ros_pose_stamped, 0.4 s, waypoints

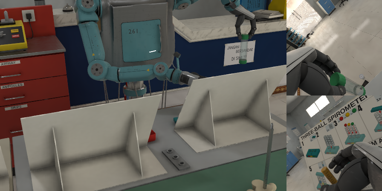R 480 179 153, 13 96 -26, 99 -14 0, 38, tips 15 19 124, 24 72 125, 6 72 125. L 451 348 326, 0 0 -100, -9 -100 0, 24, tips 15 -27 124, 23 -67 125, 7 -66 125. Base. Camera 1703 -603 684, -86 33 -38, 37 93 -3
right_pose: {position: {x: 0.4804, y: 0.1789, z: 0.1530}, orientation: {x: -0.599, y: -0.521, z: -0.458, w: 0.400}}
right_gripper: {position: 0.0379}
right_thumb: {thumb_x: 0.0154, thumb_y: 0.0193, thumb_z: 0.1245}
right_index: {index_x: 0.0238, index_y: 0.0721, index_z: 0.1253}
right_middle: {middle_x: 0.0060, middle_y: 0.0723, middle_z: 0.1254}
left_pose: {position: {x: 0.4507, y: 0.3481, z: 0.3260}, orientation: {x: -0.999, y: 0.045, z: 0.000, w: 0.000}}
left_gripper: {position: 0.0242}
left_thumb: {thumb_x: 0.0148, thumb_y: -0.0274, thumb_z: 0.1241}
left_index: {index_x: 0.0233, index_y: -0.0668, index_z: 0.1247}
left_middle: {middle_x: 0.0067, middle_y: -0.0663, middle_z: 0.1251}
base: {forward: 0.0000, left: 0.0000, turn_left: 0.000}

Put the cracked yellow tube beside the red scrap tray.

right_pose: {position: {x: 0.4799, y: 0.1797, z: 0.1530}, orientation: {x: -0.599, y: -0.521, z: -0.458, w: 0.400}}
right_gripper: {position: 0.0247}
right_thumb: {thumb_x: 0.0155, thumb_y: 0.0260, thumb_z: 0.1245}
right_index: {index_x: 0.0238, index_y: 0.0640, index_z: 0.1253}
right_middle: {middle_x: 0.0060, middle_y: 0.0642, middle_z: 0.1254}
left_pose: {position: {x: 0.4507, y: 0.3479, z: 0.3264}, orientation: {x: -0.999, y: 0.045, z: 0.000, w: 0.000}}
left_gripper: {position: 0.0093}
left_thumb: {thumb_x: 0.0163, thumb_y: -0.0424, thumb_z: 0.1200}
left_index: {index_x: 0.0224, index_y: -0.0605, index_z: 0.1231}
left_middle: {middle_x: 0.0065, middle_y: -0.0590, middle_z: 0.1227}
base: {forward: 0.0000, left: -0.0001, turn_left: 0.000}
